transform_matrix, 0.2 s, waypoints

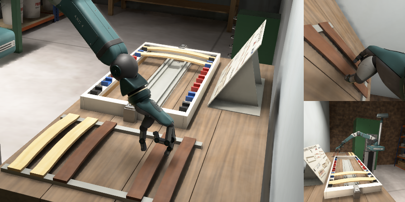R -163 -705 58, -23 0 -97, -1 -100 0, 32, tips 15 14 124, 15 79 125, 6 44 74. Base. Camera -1162 -934 649, 89 22 -40, 27 -96 7
matrix: 0.972 -0.009 -0.234 -0.163 -0.009 -1.000 0.001 -0.705 -0.234 0.001 -0.972 0.058; gripper: 0.032; thumb: 0.015 0.014 0.124; index: 0.015 0.079 0.125; middle: 0.006 0.044 0.074
base: 0.000 0.000 0.000

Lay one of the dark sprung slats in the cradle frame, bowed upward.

matrix: 0.973 -0.005 -0.232 -0.163 -0.006 -1.000 -0.003 -0.705 -0.232 0.004 -0.973 0.055; index: 0.015 0.080 0.125
